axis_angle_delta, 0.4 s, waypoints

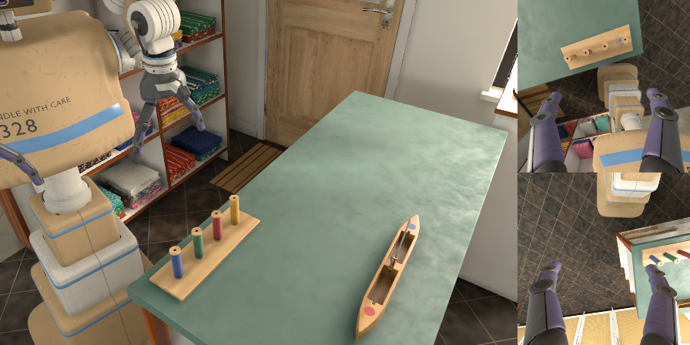R 373 -172 321, 0 0 -100, 0 100 0, 126, tips 0 -74 146, 0 74 147. L 379 158 305, 0 0 -100, 0 -100 0, 126, tips 0 75 146, 0 -74 147. Base. Camera 1025 -173 740, -60 53 -60, 66 75 1

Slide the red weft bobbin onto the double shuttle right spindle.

right position: 0.0 0.0 0.0; rotation: -0.49 -0.87 0.06 0.1
left position: -0.1 -0.1 0.0; rotation: -0.23 -0.97 -0.01 0.2
base: 3.8 1.5 -11.7
